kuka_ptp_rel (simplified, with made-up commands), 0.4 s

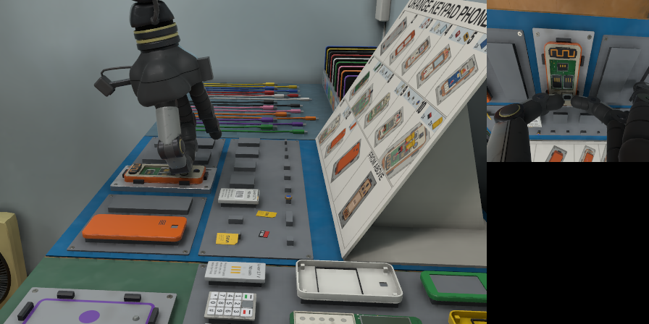R joints 19 50 14 108 -31 15 -72, 731 -82 24, 18 3 -98, -1 100 2, 11, tips 0 -19 158, 30 118 163, 0 15 160, -30 116 164. Torso joints 574. Camera 866 -776 293, -7 93 -35, 100 7 0

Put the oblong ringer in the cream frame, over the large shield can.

PTP_REL {A1 0.35, A2 0.63, A3 0.79, A4 -1.33, A5 0.54, A6 2.62, A7 -0.27}
GRIP(8.0)
